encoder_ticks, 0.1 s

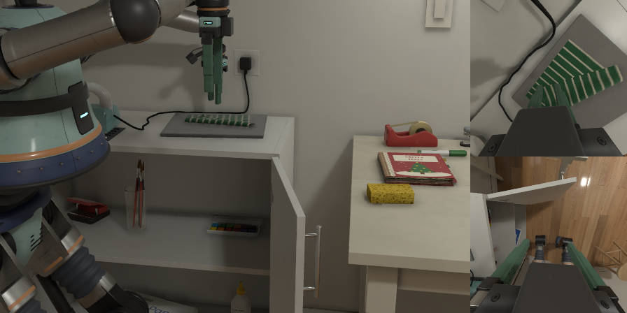R joints 107 -4 -81 71 -76 103 -102, 403 78 1047, 0 0 -100, 0 -100 0, 80. L joints 34 104 -53 82 90 -74 36, 269 684 876, -6 23 -97, 78 -60 -19, 24. Torso joints 291. Camera 694 -1216 1305, -18 94 -30, 98 19 -1
3267,1997,1131,2854,1182,3219,891,80,2433,3231,1450,2984,3075,1211,2460,24,291

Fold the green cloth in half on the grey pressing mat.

3267,1997,1131,2854,1182,3219,891,80,2435,3175,1509,2941,3054,1146,2551,19,291
